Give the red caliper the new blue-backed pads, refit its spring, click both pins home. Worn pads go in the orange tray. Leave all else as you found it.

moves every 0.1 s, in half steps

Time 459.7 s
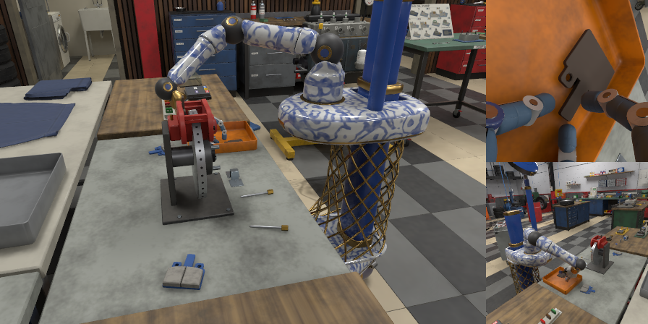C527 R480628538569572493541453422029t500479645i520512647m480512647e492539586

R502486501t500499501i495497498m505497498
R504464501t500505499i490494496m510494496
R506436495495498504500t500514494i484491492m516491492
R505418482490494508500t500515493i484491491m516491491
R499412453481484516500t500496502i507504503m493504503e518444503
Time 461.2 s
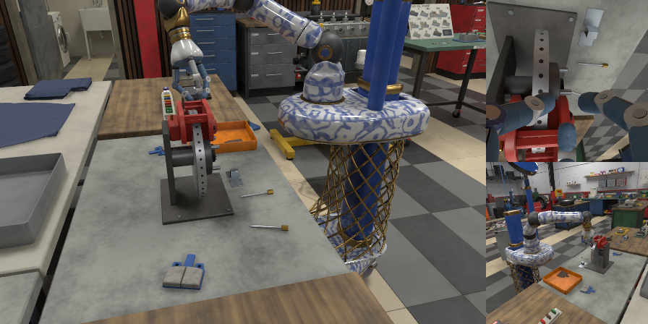C527 R470569486526589462595470496026t500479646i518510646m482510646e500511578

R485430421468476529500e495504479
R485432421470476528500
R486438422470476528500
R490460431474480523500
R491484447481486516500
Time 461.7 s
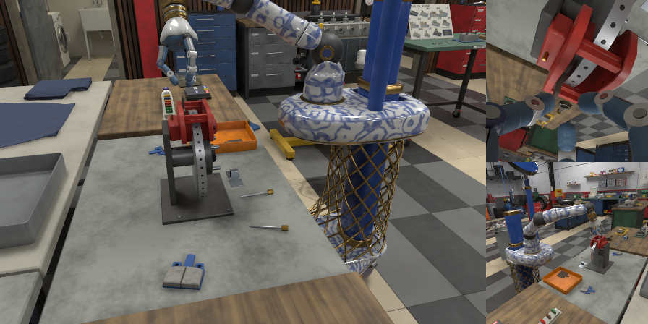C527 R466554465516582444597496522026t500479646i518510646m482510646e499513570

R494506467489492509500
R502520484
R502516494
hold
R500502500
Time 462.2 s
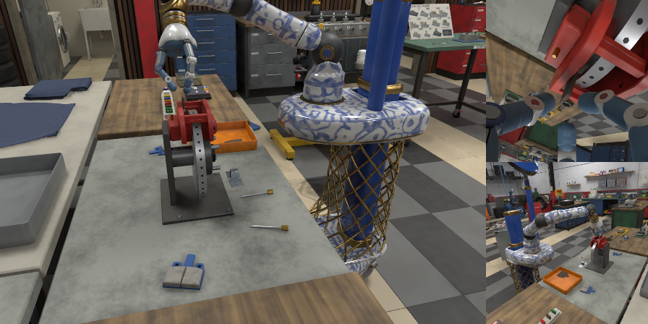C527 R466557461515580442597500524026t500479646i518510646m482510646e497515568

hold
hold
R501508498499498502500
R502516494
R504524491499498502500
R505526489500496503500
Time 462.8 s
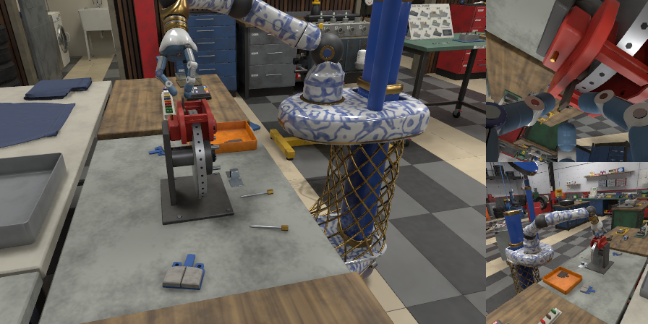C527 R466560460515580442597501525026t500479646i518510646m482510646e497516568

R504524491500496503500
R503518492t500503500i498499500m502499500
R501510496t500505500i496498500m504498500
hold
R500500500500502500500t500505500i496498500m504498500
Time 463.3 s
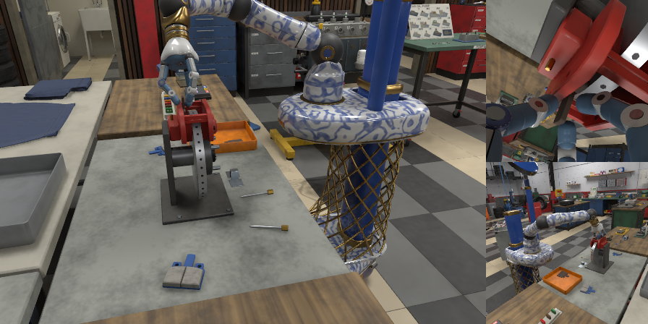C527 R467565458515580442596502527019t500483647i515509647m485509646e496518567

Rt500505500i496498500m504498500
R500500503500502497500t500505500i496498500m504498500
Rt500505500i496498500m504498500
R500500500501502498500t500503500i495497500m504497500
Rt500501499i499499499m501499499
